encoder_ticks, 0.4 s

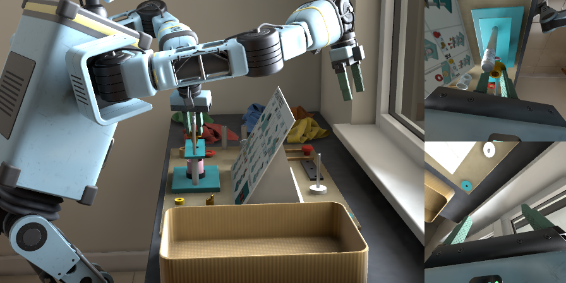R joints 127 39 -88 59 78 -99 76, 652 -412 313, 13 -22 -97, 86 52 -1, 110. L joints 132 -4 -107 105 -86 82 -28, 374 -47 175, 18 19 -97, -71 71 0, 24. Torso joints 415. Base. Camera -489 -1592 654, 49 82 -28, 85 -52 -3
3488,2495,1045,2718,2933,925,2914,110,3550,2004,830,3248,1072,2981,1724,24,415,0,0,2048

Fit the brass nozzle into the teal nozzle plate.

3487,2495,1045,2718,2933,925,2914,110,3546,2004,826,3250,1067,2977,1728,14,415,0,0,2048
